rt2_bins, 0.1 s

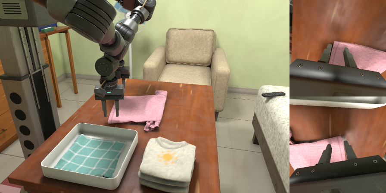R 371 -145 43, 0 0 -100, -97 -25 0, 38. L 330 78 45, 0 0 -100, 99 17 0, 37. Camera 677 -901 510, -19 88 -44, 98 21 0

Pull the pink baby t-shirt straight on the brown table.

0 128 128 126 128 128 128 167 128 128 127 128 128 128 170
